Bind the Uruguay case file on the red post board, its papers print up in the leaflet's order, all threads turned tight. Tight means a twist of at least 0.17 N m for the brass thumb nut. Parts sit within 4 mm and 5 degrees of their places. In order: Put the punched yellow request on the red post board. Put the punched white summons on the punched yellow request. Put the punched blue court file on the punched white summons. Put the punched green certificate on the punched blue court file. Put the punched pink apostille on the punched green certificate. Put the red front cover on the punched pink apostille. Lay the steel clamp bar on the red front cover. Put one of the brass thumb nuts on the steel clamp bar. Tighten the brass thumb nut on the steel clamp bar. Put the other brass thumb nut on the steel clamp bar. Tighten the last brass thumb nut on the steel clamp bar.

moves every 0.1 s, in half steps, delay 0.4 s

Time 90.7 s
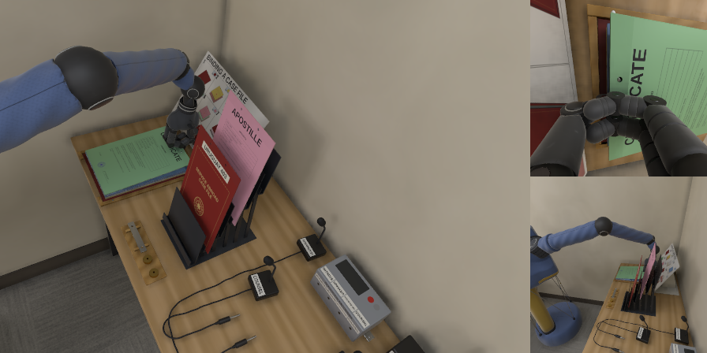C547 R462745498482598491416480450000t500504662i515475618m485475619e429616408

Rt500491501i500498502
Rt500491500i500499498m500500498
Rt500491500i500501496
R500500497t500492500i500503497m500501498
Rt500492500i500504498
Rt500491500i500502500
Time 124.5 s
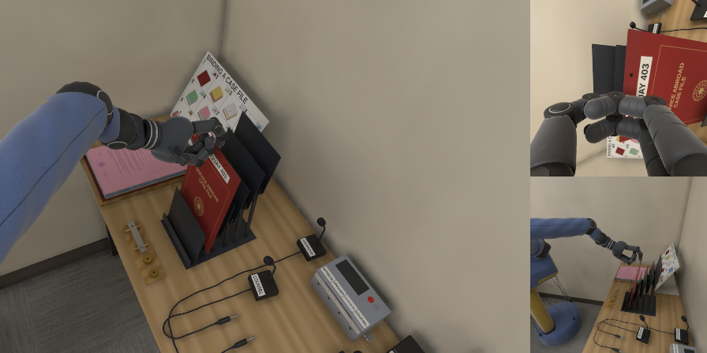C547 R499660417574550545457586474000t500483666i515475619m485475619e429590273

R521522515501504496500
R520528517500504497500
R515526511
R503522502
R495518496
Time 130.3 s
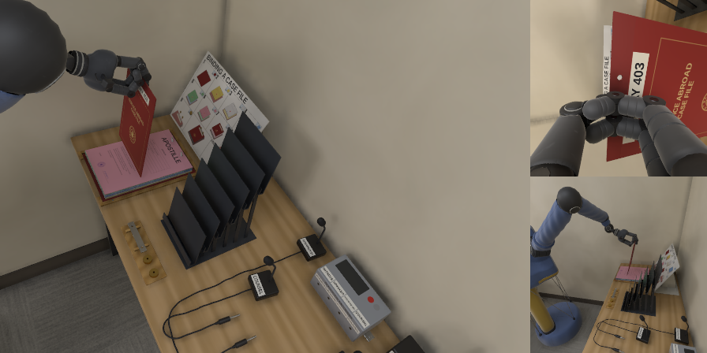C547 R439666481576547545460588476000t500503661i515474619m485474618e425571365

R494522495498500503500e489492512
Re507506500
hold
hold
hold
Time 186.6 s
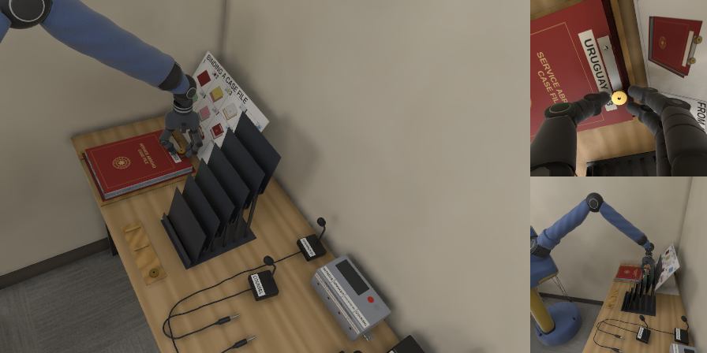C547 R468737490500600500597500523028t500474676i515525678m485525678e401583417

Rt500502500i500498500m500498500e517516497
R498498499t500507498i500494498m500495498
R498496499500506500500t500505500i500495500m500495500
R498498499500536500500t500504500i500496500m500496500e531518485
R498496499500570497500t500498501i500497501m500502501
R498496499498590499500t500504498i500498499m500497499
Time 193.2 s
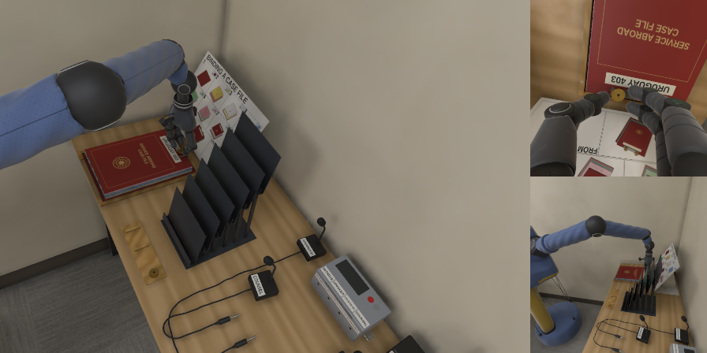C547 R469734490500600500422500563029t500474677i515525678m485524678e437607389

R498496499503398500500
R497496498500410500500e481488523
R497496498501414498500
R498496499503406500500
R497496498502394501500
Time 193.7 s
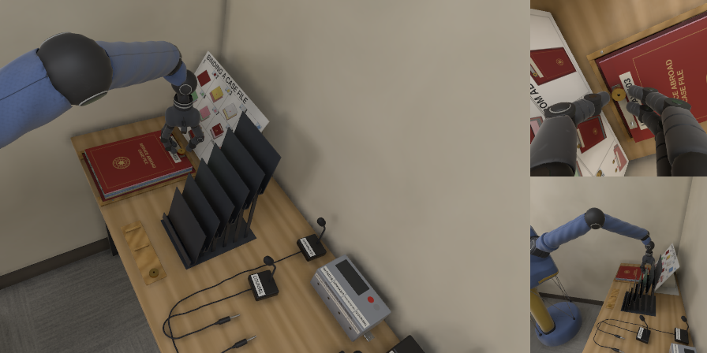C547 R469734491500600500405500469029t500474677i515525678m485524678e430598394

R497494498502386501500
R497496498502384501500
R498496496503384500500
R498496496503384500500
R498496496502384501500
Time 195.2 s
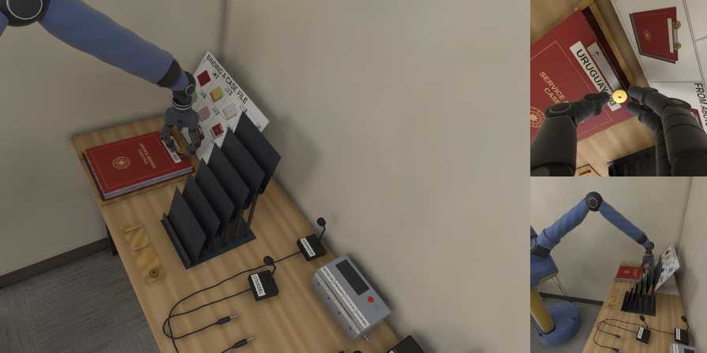C547 R468736490500600499599500516029t500474677i515525678m485524678e400583418

hold
hold
Rt500506500i500494500m500494500
Rt500502500i500499500m500499500
Rt500505498i500496499m500496499e515516496
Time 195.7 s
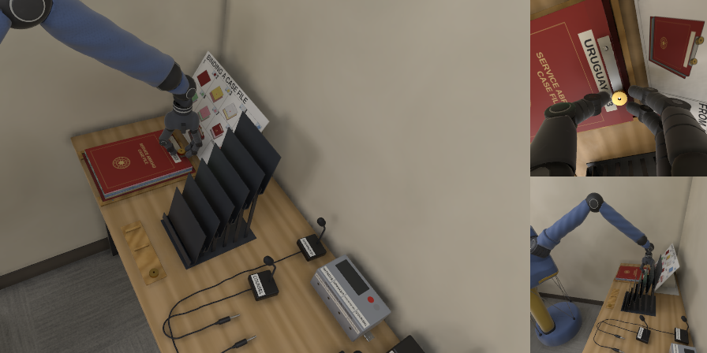C547 R468738490500600500597500523029t500474677i515525678m485524678e401583418

Rt500505500i500495500m500496500
Rt500504500
Rt500498501m500496501
Ri500495500m500496500
Rt500506498i500497499m500497499
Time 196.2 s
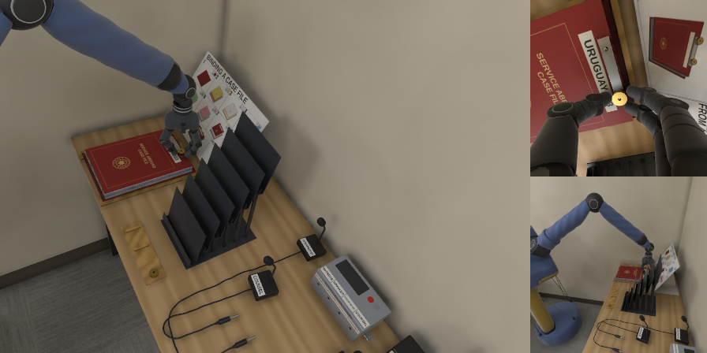C547 R468738490500600500597500523019t500479676i515521678m485520678e403584416

Rt500513496i500493497m500494497
Rt500514495i500492496m500493496
Rt500510496i500494497m500493497
Rt500510496i500493497m500492497
R498494499500510500500e518516496
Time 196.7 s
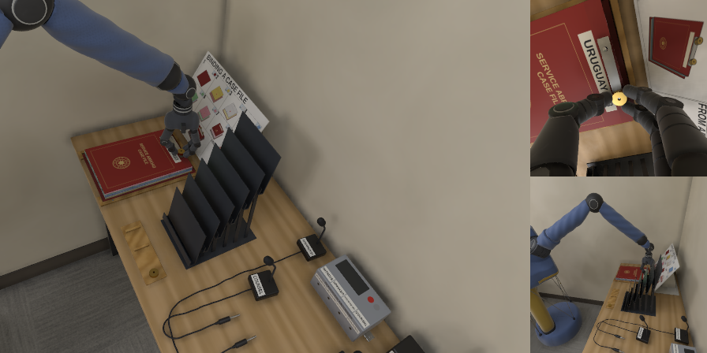C547 R468738490500600500597500523013t500480676i515516678m485516678e403584416

R500494500500544500500i500493498e536518481
R500494500500574500500t500511496m500491497
R498494499498596499500t500512496i500493498m500489496
R497494500498608499500t500514495i500492497m500490496
R499496502498614499500t500516494i500490496m500490496
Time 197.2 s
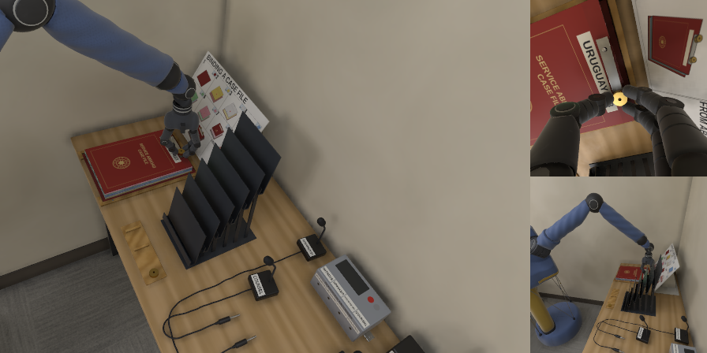C547 R468738490500600500599500517013t500481676i515515677m485517678e403584416

R499496502500614497500
R507496507501618496500
R513496512501622496500
R522496514501622496500e549550473
R525496510499622494500t500507497i500486495m500502501e548554475
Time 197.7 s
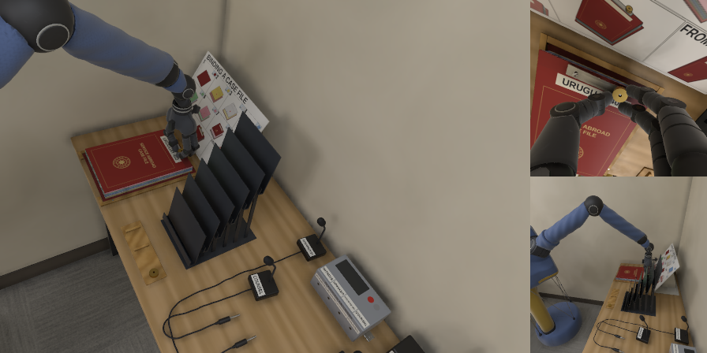C547 R466738489499600499565500424010t500481677i515521679m485507674e416588405

R517498497499612494500t500506498i500485496m500503502e540546479
R515500493499598494500t500507497i500483495m500502501e524534490
R506500492500588497500t500509496e517528497
R500498493498592499500i500485495e521536495
R501500491498602499500i500486495
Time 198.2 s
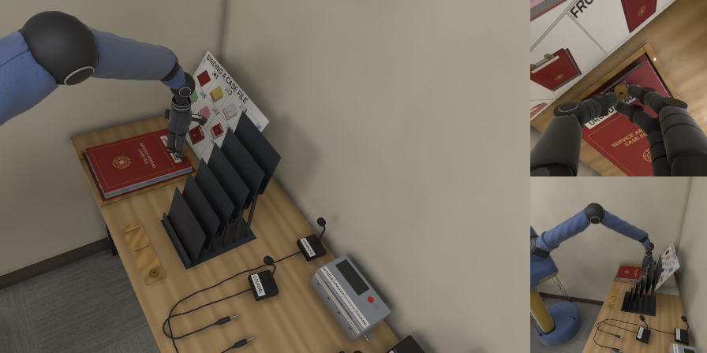C547 R468737492499600500465500406007t500486675i515522680m485507674e428598397

R500500490497610500500
R497500490497610500500
R497500490497610500500
R494498491497606500500t500512496m500499500
R495498494497606500500m500498500
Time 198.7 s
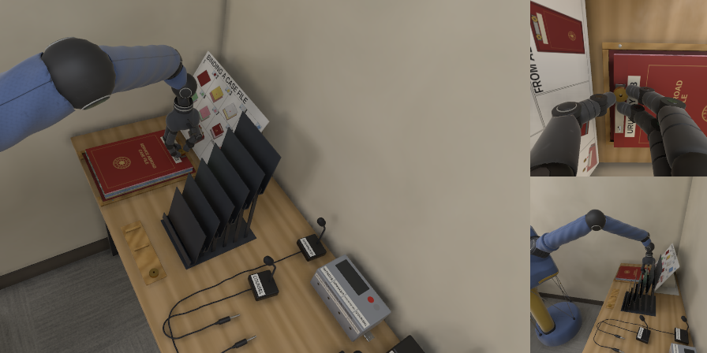C547 R469737491500600501405500470008t500484675i515520679m485508675e435605392

R492500494497606500500
R491500496500604500500i500488496
R490498497500604500500i500489496m500501500
R488498499499600502500t500511496
R487498501499600502500t500510496i500490497
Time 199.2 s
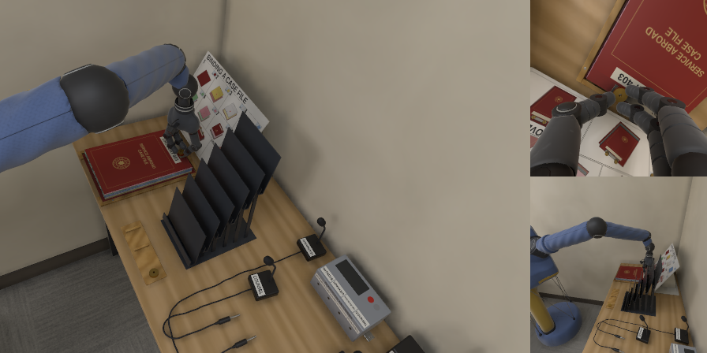C547 R470737490500600500423500563008t500483676i515520679m485507675e440613388

R488498503502600501500m500502501
R489498502502600501500i500491497e510536503
R490498503502602501500t500511496m500501500e508534506
R491498506500602500500e504528508
R491498509500600500500e502526511
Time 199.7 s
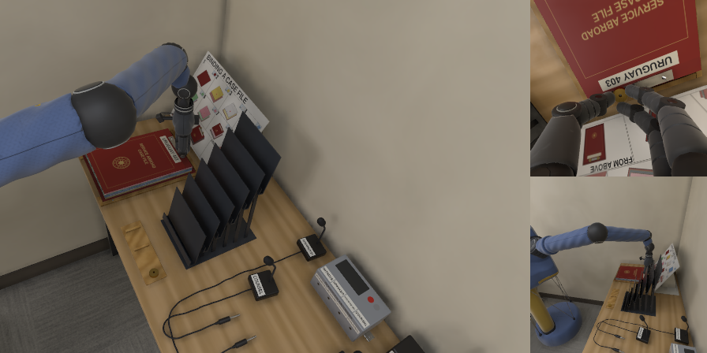C547 R470737489501600500506500600009t500482676i515519679m485508675e443620386

R493498510502594501500
R493498510503560500500t500512495
Rt500512496i500488496m500499500
hold
hold
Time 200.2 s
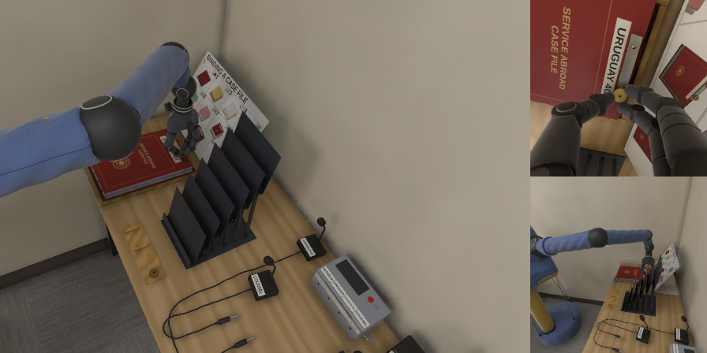C547 R469737489500600499583501556009t500482676i515519679m485509675e445626385

Rt500506498i500494498
Rt500501500i500501500m500501500e493496513
Rt500499500i500502500m500502500
Rt500499499i500504500m500504500
Rt500498499i500505500m500505500
Rt500495499i500506500m500512502
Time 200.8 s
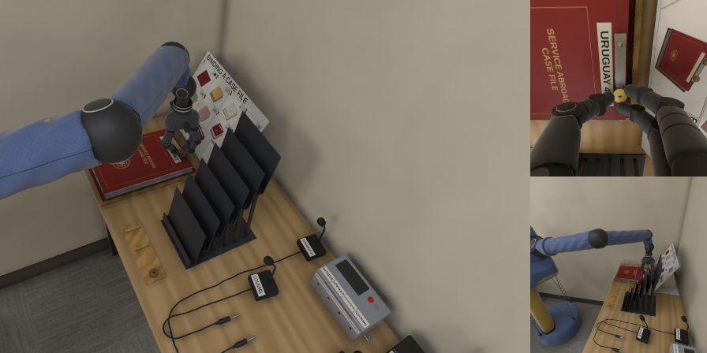C547 R469737489500600499588501547010t500481677i515518679m485508675e445626385

Rt500495499i500504499m500515503
Rt500496500i500502499m500516504
Rt500499500i500500499m500509502
Rt500501501m500502501
R497492498m500498500
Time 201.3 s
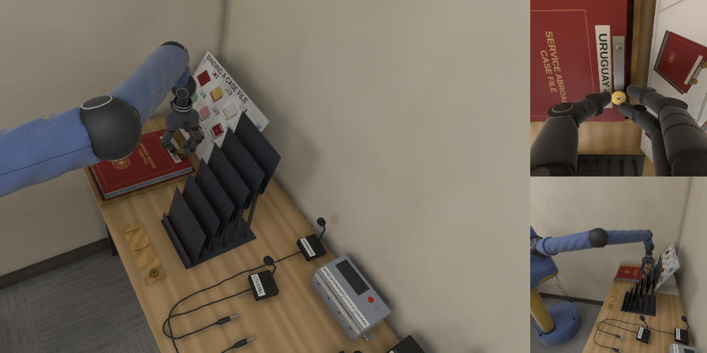C547 R468737490500600499588500547023t500475676i515524679m485516675e445626386

R498486499t500501500e493490510
R498482499500478500500e489480512
R497480498500438500500e488478513
R498482496500410500500e489480512
R500488497500400500500
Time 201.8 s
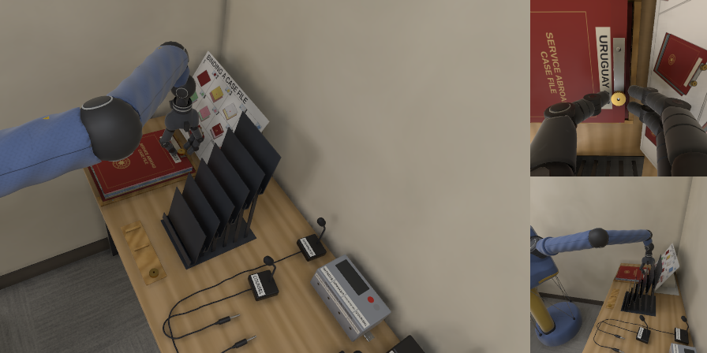C547 R468737490500600500588500548029t500474677i515525678m485526678e445625385

R500494497500398500500
R498496496502400501500
R500496497502400501500
R498496499500398500500
R498496499501398498500
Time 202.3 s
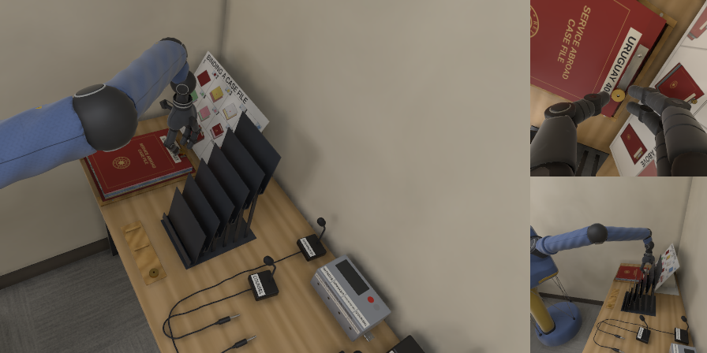C547 R468734490500600500539500592028t500474677i515525678m485525678e442617386

R500496497503396500500
R500496497502394501500
R500496497500394500500e481484523
R497496500501396498500
R498498499503394500500
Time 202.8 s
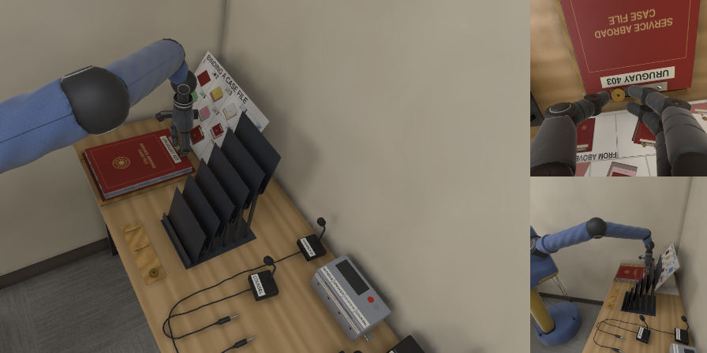C547 R469734490500600500449500586028t500474677i515525678m485525678e439610388

R497494498502392501500
R497494498500392500500
R497496498501400498500
R498496499502410501500e481488523
R498496499502414501500
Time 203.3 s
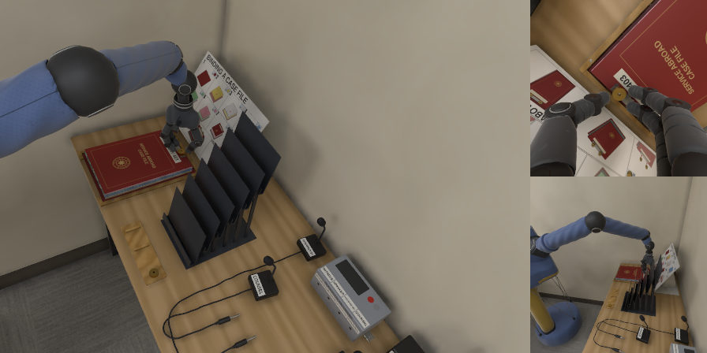C547 R469734491500600500400500504028t500474677i515525678m485525678e433602392

R497496498502404501500
R497496498503392500500
R497496498503386500500
R497496498503384500500
R495496496502384501500
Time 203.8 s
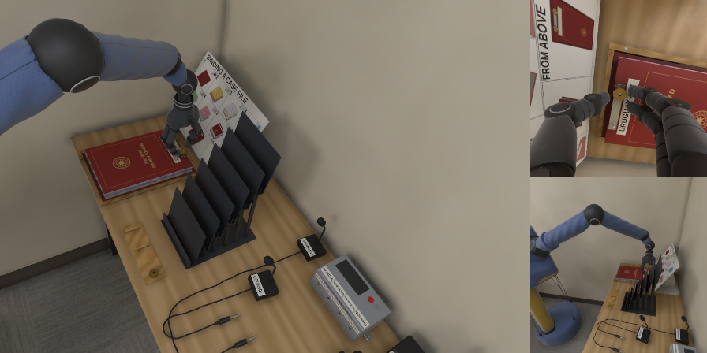C547 R469734491500600500434499425028t500474677i515525678m485525678e426594397

R498496496502384501500
R498496496502386501500
R498496496502384501500
R498498496503386500500
R498500496502386501500
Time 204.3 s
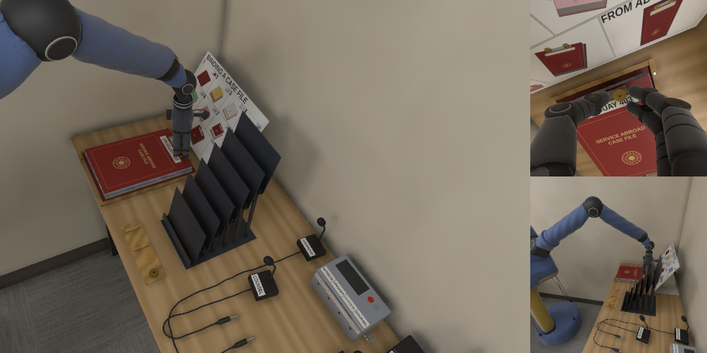C547 R468734491500600500533500406028t500474677i515525678m485525678e414585405

R498506496502390501500
R498510496502398501500e479520536
R498512496502434501500e499522519
R498508496e514522505
R500502497e517518500
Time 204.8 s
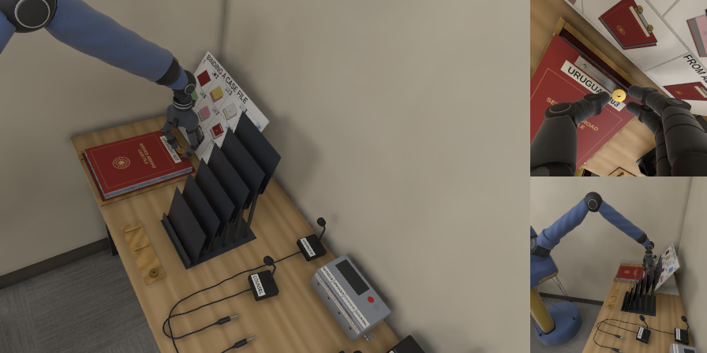C547 R468734491500600499596500474028t500474677i515525678m485525678e404582414

hold
R497496500500500500500
hold
hold
hold
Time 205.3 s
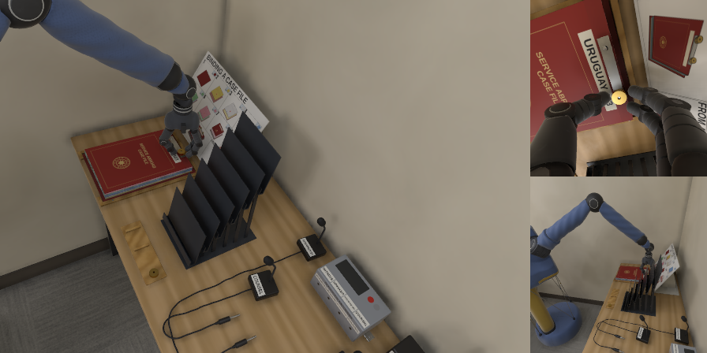C547 R468738490500600500597500523028t500474677i515525678m485525678e401583418

hold
hold
hold
R498494496
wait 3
R498498499t500507500i500493500m500493500
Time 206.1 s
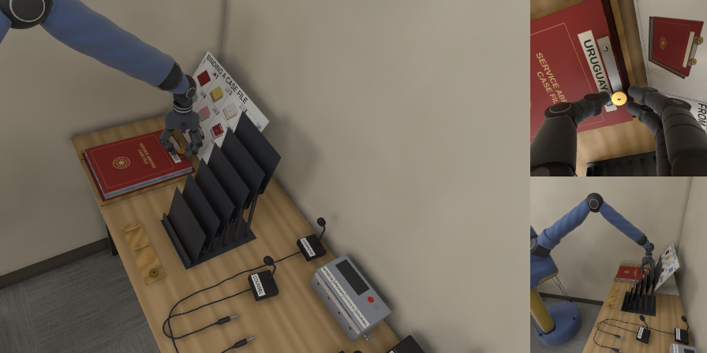C547 R468737490500600499597500523028t500474677i515525678m485525678e401583418

R497500498t500502500i500499500m500499500e517516497
Rt500507498i500494499m500494499
R500496497501506498500t500505500i500495500m500495500
R498496499501536498500t500504500i500496500m500496500e531518485
R497496500500570500500t500498501i500496501m500496501
R500496500500590500500t500503498i500498499m500498499
R500496500498604499500t500511496i500493497m500493497
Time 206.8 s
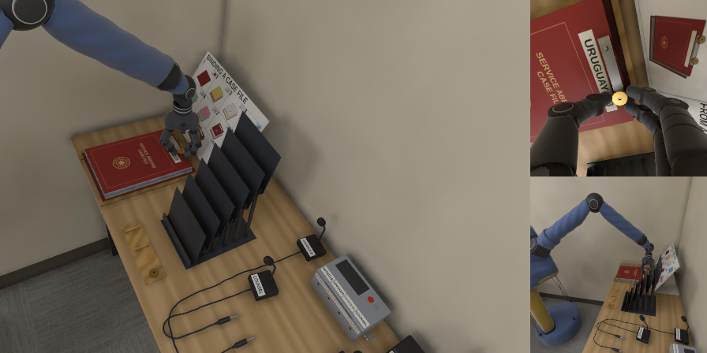C547 R468738490500600500597500522019t500479676i515520678m485520678e403583416

R497496500498612499500t500520492i500489495m500489495
R498496499498614499500t500520492i500489496m500488495
R502496504500618497500i500485494
R510496510500622497500i500483494
R521496512501622496500t500519492i500481494m500498500e550552475
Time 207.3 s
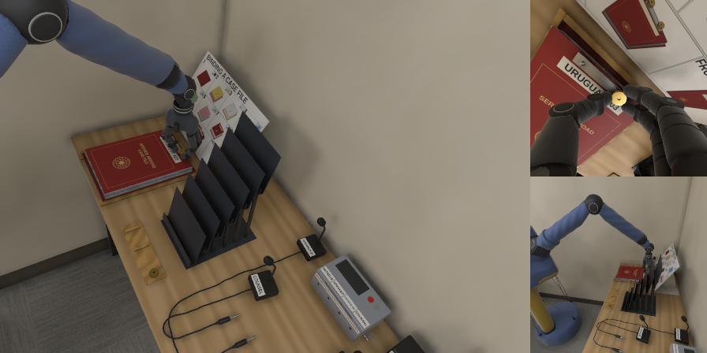C547 R468738490500600500587500451014t500479676i515516677m485516677e414586407

R526496509499624494500
R517500497498616496500t500508497i500483495m500502502
R515502493498600496500i500483494
R514502491498590496500t500506498i500483494m500503501e520532497
R511502488497592498500i500484494
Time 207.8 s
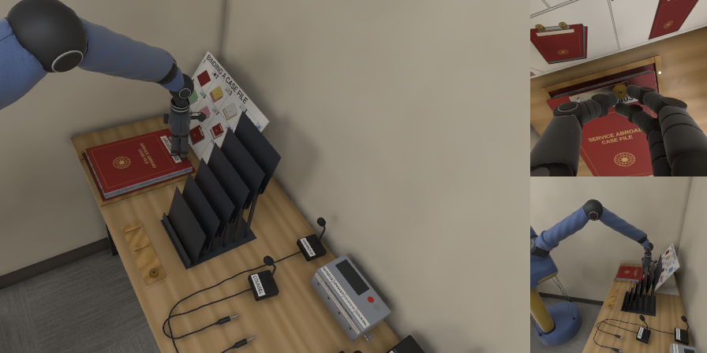C547 R466737491498600500500500400003t500488674i515523680m485504673e426595398

R508502486497602498500t500506498
R502504487497608500500t500504499i500488496m500503501
R501508488497612500500t500501501i500492498m500504502
R499510492497610500500
R495512494497608500500
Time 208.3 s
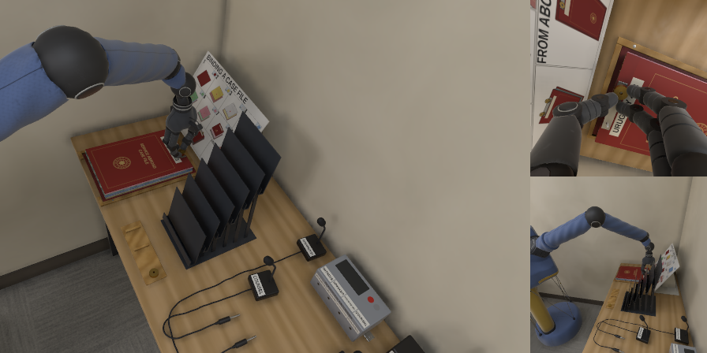C547 R469737492500600501421500439004t500488674i515521679m485507674e433602393

R495512494497606500500t500500501i500496498m500501500
R495512496499608502500t500501500i500495498
R495512496499608502500t500502500m500499499
R494512498499604502500
R494512498500602503500i500495498m500498500
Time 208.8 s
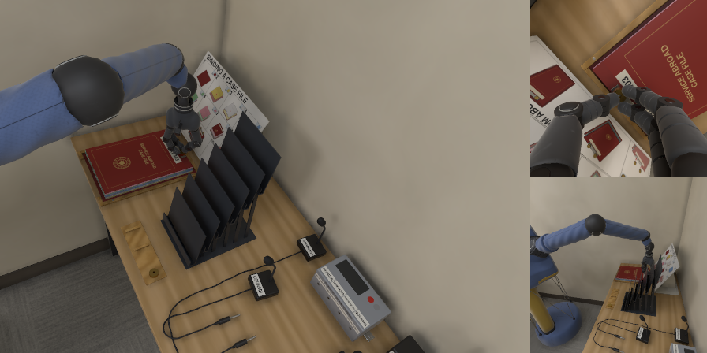C547 R470736490501600501406501534000t500490673i515514677m485510676e439611389

R492512497500602503500e515544496
R492512497500602503500m500499500e514542498
R493512500500602500500e510536500
R494512501500602500500i500498499e509534501
R497512500502600501500t500502500
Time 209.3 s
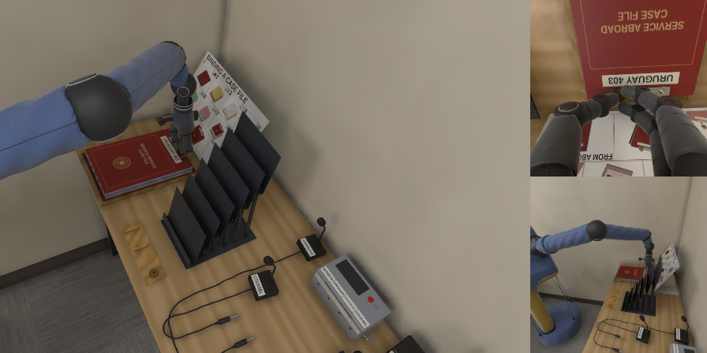C547 R469736490501600500475500597000t500489673i515513677m485510676e442618387

R497510500502602501500
R498510499500600500500m500495499
R500510500501568498500t500499501i500504501m500495498
R498510499501528498500t500498502i500505502m500497499
Ri500504501m500497499
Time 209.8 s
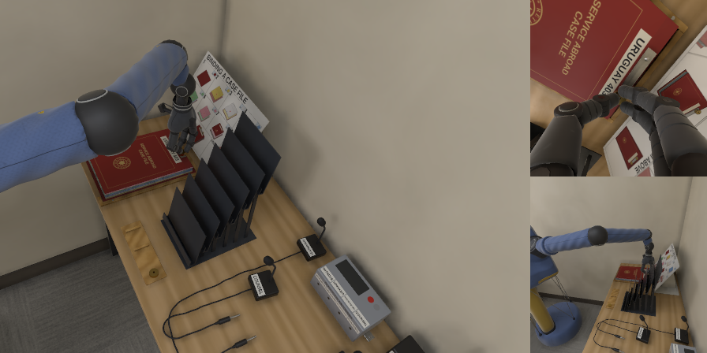C547 R468736490500600499562501578000t500490673i515507675m485514677e445624386

Rt500499501m500496499
Rt500500501i500503501
Rt500497501i500503501m500498499
Rt500491503i500508502m500504500
Rt500485504i500512503m500509501
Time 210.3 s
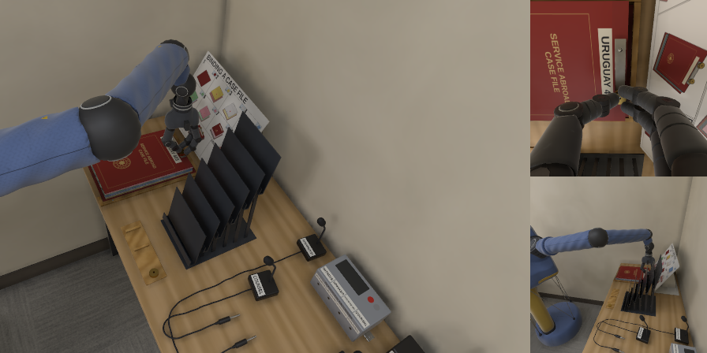C547 R468736490500600500588500547000t500490673i515509675m485515677e445626385

Rt500484504i500511502m500510501
Rt500482505
Rt500480506
hold
R496494499t500499500
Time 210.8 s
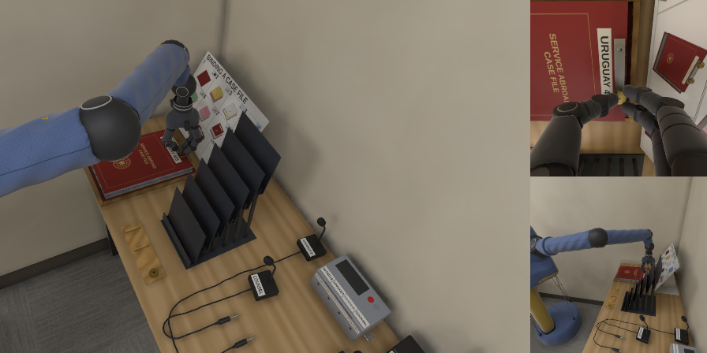C547 R469736490500600500588500547010t500488672i515520678m485520678e445626385

R496488499t500505499e493490510
R496484499500498500500e490484510
R497480498500468500500e489480512
R500482497500430500500
R500484497502406501500
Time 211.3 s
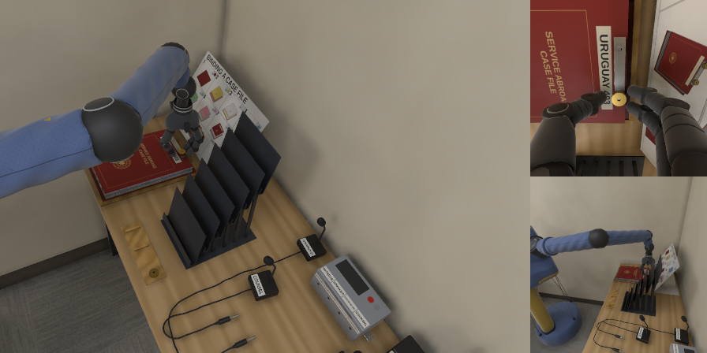C547 R469738490500600500588500547033t500468678i515524678m485524678e445626385

R500490497502398501500
R500494497500398500500
R500498497501398498500
R498498496503398500500
R498496496502398501500
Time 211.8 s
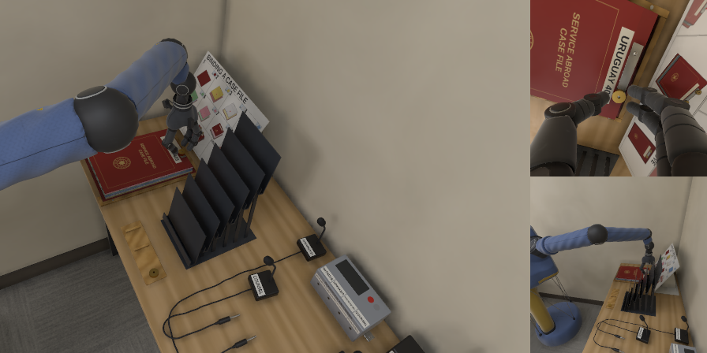C547 R468734490500600500552500586029t500473677i515524678m485524678e443618386

R498494499500398500500e485486521
R498496499500398500500
R498498499500398500500
R498496499503396500500
R498494499503394500500
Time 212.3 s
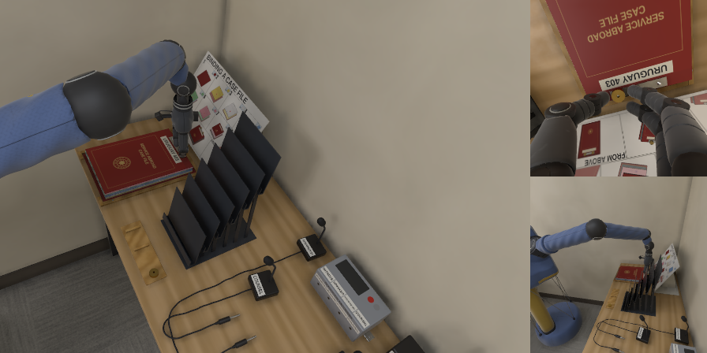C547 R469734490500600500470500595029t500473677i515524678m485524678e440613387

R500496497502392501500
R498496499500392500500
R498498499501392498500
R496496499503394500500
R497498498502394501500
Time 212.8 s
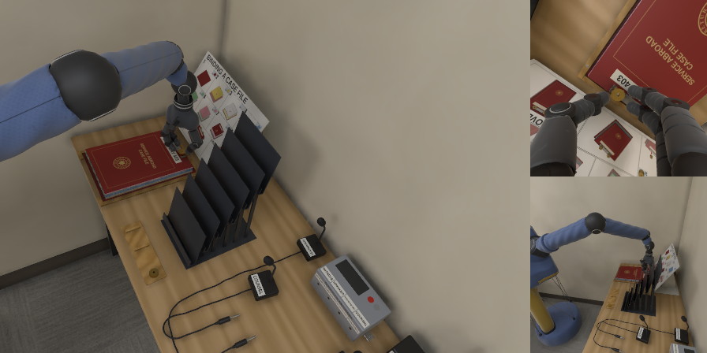C547 R469734490500600500404500529029t500473677i515524678m485525678e436605390

R498502496502394501500
R497508498502392501500
R497510498503404500500
R498510499503446500500
R498508496500484500500e507522507
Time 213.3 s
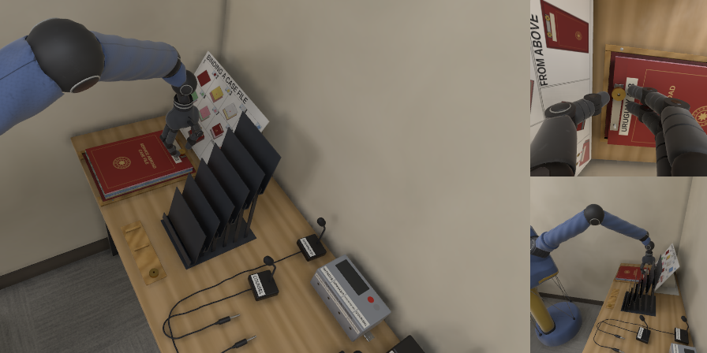C547 R469734490500600499430499428029t500473677i515524678m485525678e426594397

Re512524504
R498498499
hold
hold
hold
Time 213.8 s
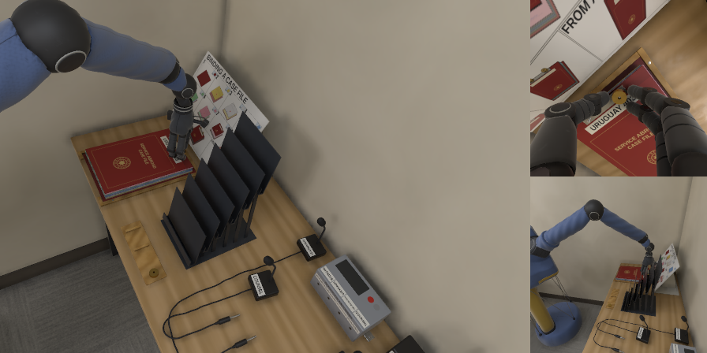C547 R469737490500600499478499402029t500473677i515524678m485525678e422592401

hold
R500500497t500506500i500494500m500495500
R498502499
Rt500506500i500494500
R497496498503504500500t500501500i500494500m500495500
R498496496501524498500i500494499m500495500
